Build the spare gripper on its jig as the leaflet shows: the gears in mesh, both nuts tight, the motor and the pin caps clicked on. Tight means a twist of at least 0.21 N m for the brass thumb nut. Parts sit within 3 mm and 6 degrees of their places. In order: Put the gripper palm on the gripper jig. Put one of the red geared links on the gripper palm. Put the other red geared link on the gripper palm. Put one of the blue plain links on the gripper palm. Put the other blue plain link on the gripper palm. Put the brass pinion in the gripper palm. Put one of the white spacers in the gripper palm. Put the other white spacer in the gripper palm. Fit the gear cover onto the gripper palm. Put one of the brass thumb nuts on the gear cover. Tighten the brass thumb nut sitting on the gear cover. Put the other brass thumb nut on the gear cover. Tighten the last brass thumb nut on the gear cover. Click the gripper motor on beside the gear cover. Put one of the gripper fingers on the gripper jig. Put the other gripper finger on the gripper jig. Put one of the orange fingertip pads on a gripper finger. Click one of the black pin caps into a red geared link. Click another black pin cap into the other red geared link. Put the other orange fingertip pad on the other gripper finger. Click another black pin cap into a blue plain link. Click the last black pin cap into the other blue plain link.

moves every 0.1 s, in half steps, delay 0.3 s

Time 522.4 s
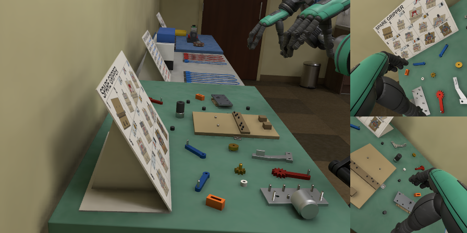C520 R588545573499600500401499484096t515488623i521606624m504606625r487607622l472604602e656538639 L581531458500600500599500517096t515512623i521394624m504394625r487393622l472396602e638539408

hold
L498500496500504500500
L496504491500510500500e511502489
L493522479500522500500e531506470
L491548467500536500500e550522453
L486572456501548502500e562544446
L483588449503556501500e564556451
L479594446502560499500
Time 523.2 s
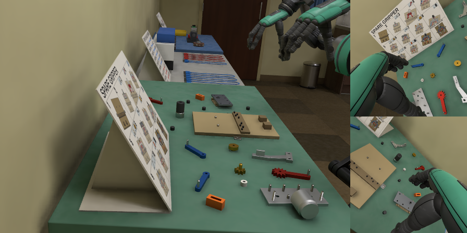C520 R588545574499600500401499484096t515488623i521606624m504606625r487607622l472604602e656538639 L580534455500600499600500506096t515512623i521394624m504394625r487393622l472396602e641539405

L479594446500562500500
L480594448501560502500
L482590451501558502500
L484580457501552502500
L487568464500544500500
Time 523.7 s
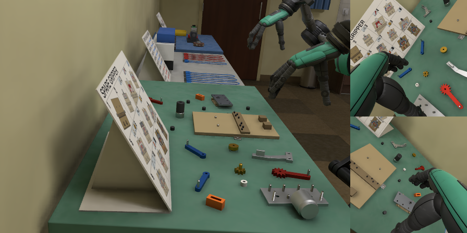C520 R588545573499600500401499484096t515488623i521606624m504606625r487607622l472604602e656538639 L575558442501600499589499455096t515512623i521394624m504394625r487393622l472396602e655552394

L492554475500532500500
L495542489500520500500
L498526496500510500500
hold
hold
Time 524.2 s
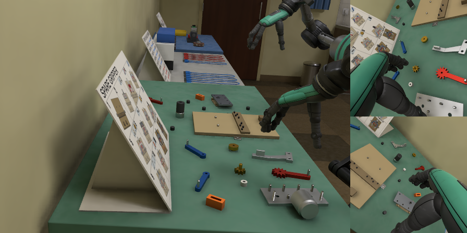C520 R588545573499600500401499484096t515488623i521606624m504606625r487607622l472604602e656538639 L572576433500600500565500424096t515512623i521394624m504394625r487393622l472396602e659560393

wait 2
B500501500
B502508497
B505520491
B509533485
B512544481
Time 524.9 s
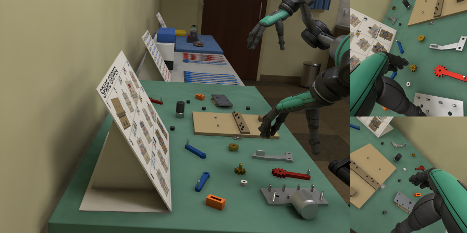C520 R588545573499600500401499484096t515488623i521606624m504606625r487607622l472604602e656538638 L572578433500600500563500422096t515512623i521394624m504394625r487393622l472396602e659562393

B515553478
B516559475
B517561473
B517561473
B516557476
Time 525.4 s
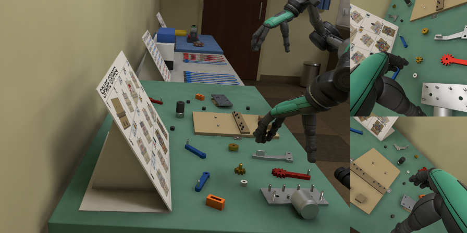C520 R589545561499600500401499489096t515488623i521606624m504606625r487607622l472604602e661538622 L565578421500600500559500419096t515512623i521394624m504394625r487393622l472396602e650561377

B514550479
B511540483
B507528488
R503500507 B503514494
hold
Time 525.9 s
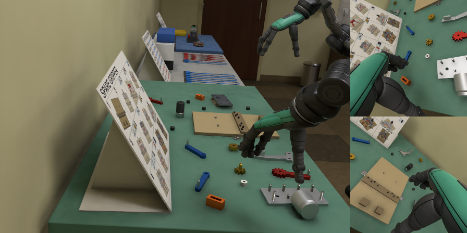C520 R590544538499600501400499498096t515488623i521606624m504606625r487607622l472604602e666538594 L553579401501600500551500414096t515512623i521394624m504394625r487393622l472396602e634561351

hold
hold
hold
hold
hold
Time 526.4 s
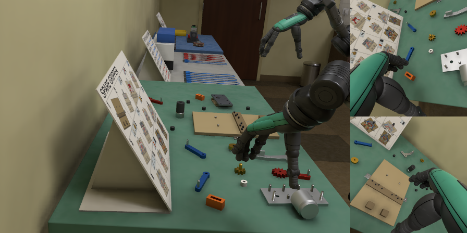C520 R590545534499600500400499500096t515488623i521606624m504606625r487607622l472604602e667538587 L550578398500600500549500413096t515512623i521394624m504394625r487393622l472396602e629561345

hold
hold
hold
Ri501500500r500487501l500497502
Ri502500500m501500500r500460494l502476507
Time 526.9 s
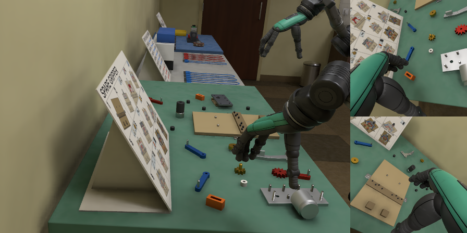C520 R590545534499600500400499500096t515488623i521606624m504606625r487607622l472604602e667538587 L550578398500600500549500413096t515512623i521394624m504394625r487393622l472396602e629561345

Ri502500500m502500500r502439468l506444494
Rr503450451l507439465
Rr502476453l504463454
Rl501491465
Rr500500491l500500488
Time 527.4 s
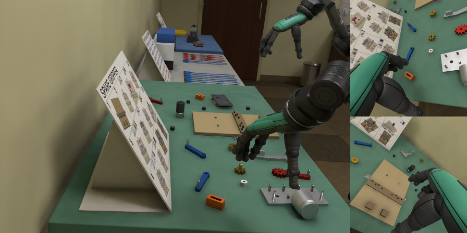C520 R590545534499600500400499500096t515488623i523605624m505606625r487564613l474575609e667538587 L550578398501600500549500413096t515512623i521394624m504394625r487393622l472396602e629561345

Rl501500498
R500500500l501500498
R498502501497498499500l500501497
R496508502495494498500
R492512501493490499500l500501499
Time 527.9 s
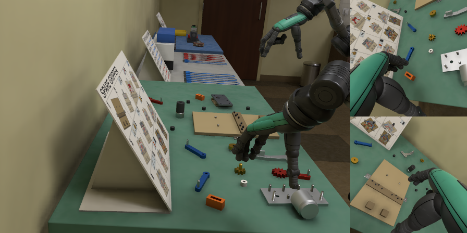C520 R590545534499600500400499500096t515488623i523606624m506606625r490540567l479538562e667538587 L550578398500600500549500413096t515512623i521394624m504394625r487393622l472396602e629561345

R488518498490488498500
R485522495488484496500
R481526491485478495500e480542500 Le500500500
R477530481484474498500e471552497
R472532468482468499500e460552493
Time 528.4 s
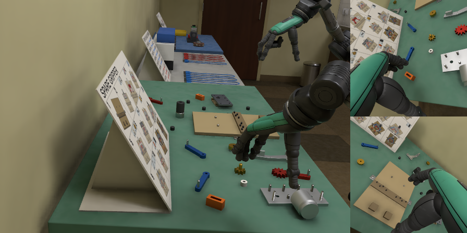C520 R588548533502600494400501493096t515488623i523606624m506606625r490540567l478539560e666543587 L550578398500600500549500413096t515512623i521394624m504394625r487393622l472396602e629561345

R469538457484462498500e455556491
R467534442484458502500e446550484
R467534427484454504500e439546478
R468530414487452505500e433538474
R472528401490448506500e426528468
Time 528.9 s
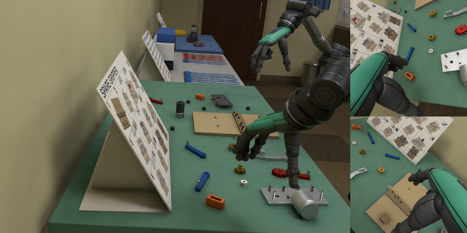C520 R581556526508598481406501465096t515488623i523606624m506606625r490540567l478539560e658555586 L550578398500600500549500413096t515512623i521394624m504394625r487393622l472396602e629562345

R476528391493446509500e424518463
R483524386496446512500e424506458
R492524382499448513500e425496455
R500524385504450514500e429488454
R503524393506452515500e432480452
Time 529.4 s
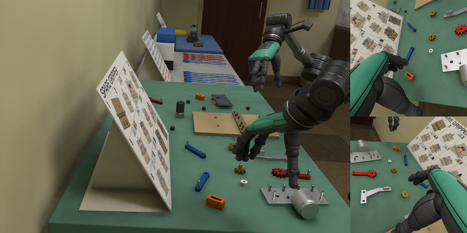C520 R574564501513597477432492427096t515488623i523606624m506606625r490540567l478539560e639564578 L550578398500600500549500413096t515512623i521394624m504394625r487393622l472396602e629561345

R507524402508454514500e439472454
R511526413510458513500e448470454
R510524426510464513500e456468458
R511522439510470513500e465468463
R510522452509474511500e471472467
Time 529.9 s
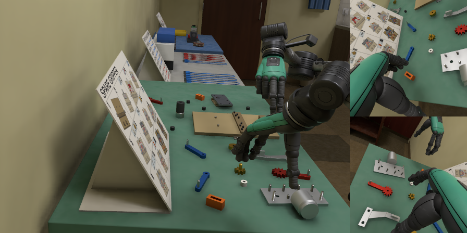C520 R574571473510599488472491404096t515488623i523606624m506606625r490540567l478539560e620560565 L550579398501600500549500413096t515512623i521394624m504394625r487393622l472396602e629562345

R507518465508480510500e480476474
R505516476508486508500e486482482
R505508485504492505500e490488487
R502504495501496502500e496496495
hold
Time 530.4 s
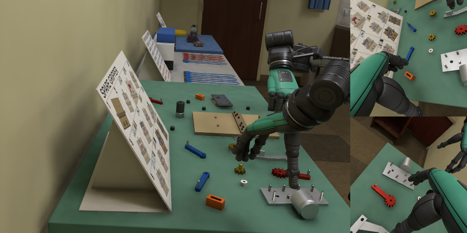C520 R575577460502600499497499400096t515488623i523606624m506606625r490540567l478539560e611552556 L550578398501600500549500413096t515512623i521394624m504394625r487393622l472396602e629562345

hold
hold
R501498497i500498501
R501494487t500506501i500491501m500494500
R500492470500498500500t500511501i500486501m500488500
R501502439t500511501i501488500m500488500
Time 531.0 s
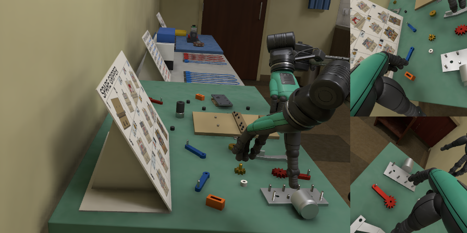C520 R576577459500600500500500400096t515488623i523606624m506606625r490540567l478539560e610551554 L550578398500600500549500413096t515512623i521394624m504394625r487393622l472396602e629562345

R501514413501496502500t500512500i501490500m500488500
R500522392501496502500t500506500i500496500m500495500e464498413
R500526381500496500500t500505500i500497500m500495500e465496402
R501526378498496501500t500505500i500498500r500500499e472498397
R501528383499494503500t500516500i500493500m500493499r500500498l501500498
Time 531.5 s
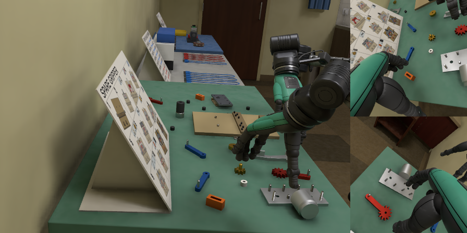C520 R576578447500600500502500400075t515501624i524590625m506593625r490540567l478539560e605550545 L550578398500600500549500413096t515512623i521394624m504394625r487393622l472396602e629562345

R501526398t500502500i500499500m500499500r500500499l501500500
R503526419499498503500m501500500
R500528448498498501500i500503500r500500501l500500501
R500528474
R499518492i500501500
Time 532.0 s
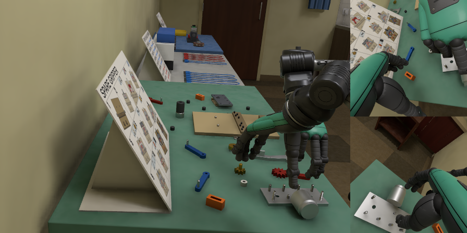C520 R576585417501600501506501400055t515514625i524583626m506585625r490540565l479539559e598551518 L550578398501600500549500413096t515512623i521394624m504394625r487393622l472396602e629561345

hold
R500498500499500503500
hold
hold
R503514501499500498500
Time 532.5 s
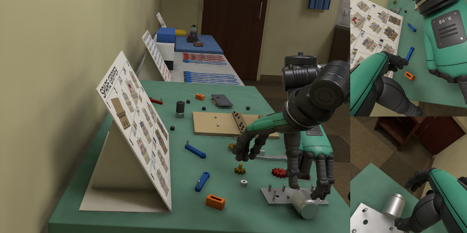C520 R575590410500600500507500400064t515508624i524586626m507587625r490540566l479539560e598553511 L550578398501600500549500413096t515512623i521394624m504394625r487393622l472396602e629561345

R503530503
R503542503497500499500e501518508
R501544502e501518508
R501538502e502516504
R501526502
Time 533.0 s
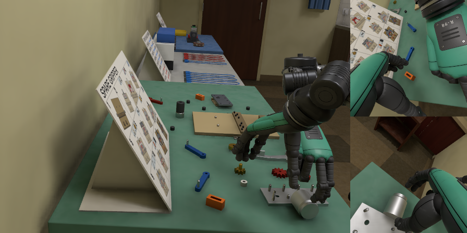C520 R576593410500600500507500400064t515508624i524586626m507587625r490540566l479539560e598555512 L550578398500600500549500413096t515512623i521394624m504394625r487393622l472396602e629561345

R500512500
hold
hold
hold
hold
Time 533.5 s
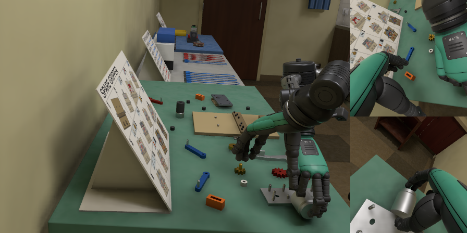C520 R576602410501600499507499400064t515508624i524586626m507587625r490540566l479539560e599558513 L550578398500600500549500413096t515512623i521394624m504394625r487393622l472396602e629561345

hold
R502498499
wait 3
R499498503t500505500i500496500m500495500
R497500503
R499500503499502498500t500505500i500496500m500495500
Rt500504500i500495500m500495500
R500498500500500500500t500504500i500495500m500495500
Rt500504500i500495500m500495500
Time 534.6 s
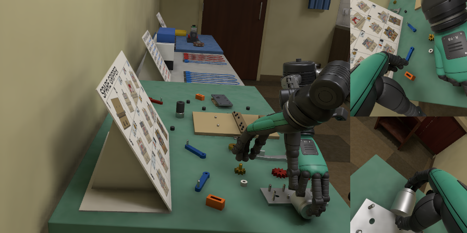C520 R576602410501600499507499400056t515512624i524583626m507582625r490540566l479539560e599558513 L550578398500600500549500413096t515512623i521394624m504394625r487393622l472396602e629561345

Rt500504500i500495500m499500500
R501500502t499500500i500499500m500499500
Rt501516498i499492499m499492498r500501498l500500499
Rt503532492i498484497m500483496r500500497l500500497
Rt504542485i498477494m499478493r500500497l501500497
Rr500500497
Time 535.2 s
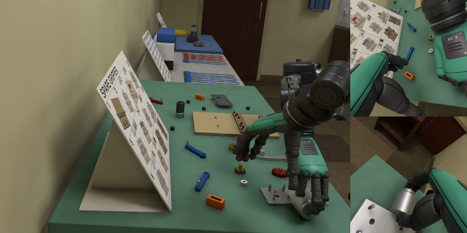C520 R576601410501600499506498400048t515515624i524578626m506579625r490540566l479539560e599558513 L550578398500600500549500413096t515512623i521394624m504394625r487393622l472396602e629561345

Rt504542484i498475494m499477492r500500497l501501498
R500498500r500500497l501500498
R500496500r500500497l500500498
R500492500r500500497l500500498
R500486500
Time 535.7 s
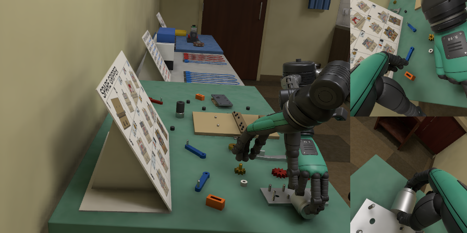C520 R576602411501600499506498400043t515518624i524577625m506577625r490540561l479540556e599558513 L550578398501600500549500413096t515512623i521394624m504394625r487393622l472396602e629561345

R502478499r500501498l500501498
R502472499
R502470499
R501470502t504543484i497476494r500501499l500501499
R501474502502500499500
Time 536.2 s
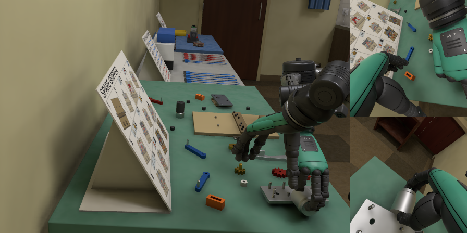C520 R576599410501600498506498400043t515518624i524576626m506577625r490540558l479540553e599558513 L550578398501600500549500413096t515512623i521394624m504394625r487393622l472396602e629561345

R500482500
Rr499501499
hold
hold
R497488514500506500500
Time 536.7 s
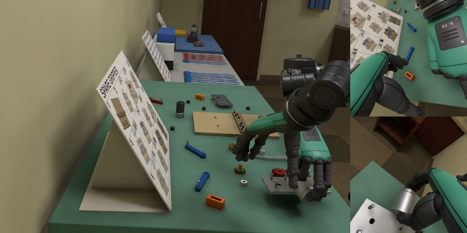C520 R576593410501600499506499400043t515518624i523576626m506576625r490541557l478542551e598555513 L550578398501600500549500413096t515512623i521394624m504394625r487393622l472396602e629561345

R491480530500512500500
R477482559501522502500e501484558
R468490585502532499500e506486582
R460494608502540499500e515490598
R457496615502542499500e523490601
R455498621502544499500e530490598
